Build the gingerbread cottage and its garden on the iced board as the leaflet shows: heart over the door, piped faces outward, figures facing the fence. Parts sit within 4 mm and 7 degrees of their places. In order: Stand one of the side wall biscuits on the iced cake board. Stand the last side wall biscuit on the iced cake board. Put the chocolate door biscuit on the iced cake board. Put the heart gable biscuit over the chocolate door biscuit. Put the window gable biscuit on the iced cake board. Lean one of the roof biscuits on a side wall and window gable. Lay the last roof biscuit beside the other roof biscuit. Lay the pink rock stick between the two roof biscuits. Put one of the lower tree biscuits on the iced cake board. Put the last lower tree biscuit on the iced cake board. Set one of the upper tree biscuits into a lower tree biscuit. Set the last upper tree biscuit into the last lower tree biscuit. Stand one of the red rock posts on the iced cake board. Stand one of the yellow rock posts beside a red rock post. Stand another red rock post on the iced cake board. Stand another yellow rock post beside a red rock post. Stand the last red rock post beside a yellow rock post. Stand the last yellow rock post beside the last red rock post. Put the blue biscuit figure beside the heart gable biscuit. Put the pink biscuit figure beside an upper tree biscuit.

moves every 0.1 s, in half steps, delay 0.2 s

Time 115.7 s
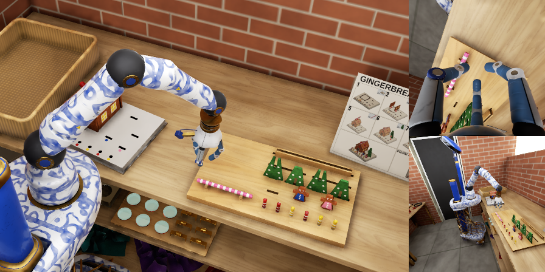C545 R512823542494600504537499593034t500475646i522512647m478513647e457708514

R541544469498498493500
R521540484499500494500
R509524495
hold
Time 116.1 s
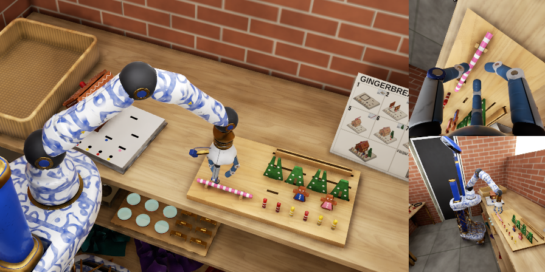C545 R523831533500600501536499593034t500475646i522512647m478513647e465715512

hold
hold
R513506493499498502500
R526510487499496502500
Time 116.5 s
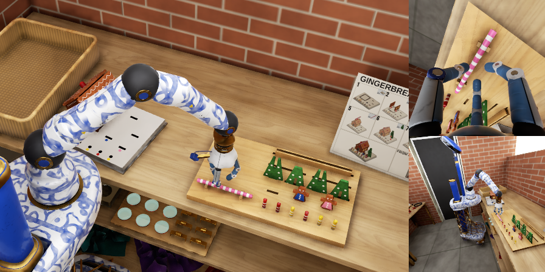C545 R524833533501600501536499593034t500475646i522512647m478513647e466717512

R520508491
R508502496
hold
hold
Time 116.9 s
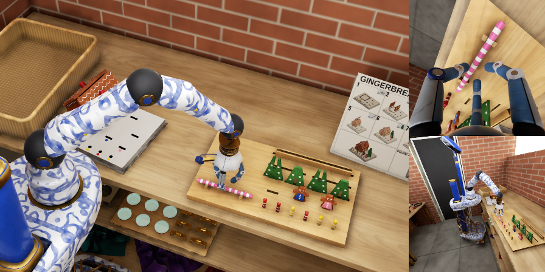C545 R528835531500600501534499594034t500475646i522512647m478513647e468720511

R500510500
R498520499
R500520500
R500516500
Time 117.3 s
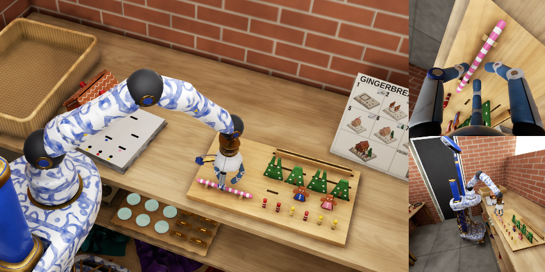C545 R528836531501600501534499594034t500475646i522512647m478513647e469720511

R500514500
R500512500
R500508500
hold
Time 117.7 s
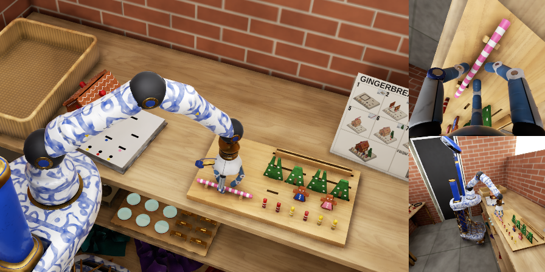C545 R528840531500600500534499594034t500475646i522512647m478513647e470723511

hold
Rt500503500i497499500m503498500
Rt500505500i495497500m505497500
hold
Rt500505500i495497500m505497500
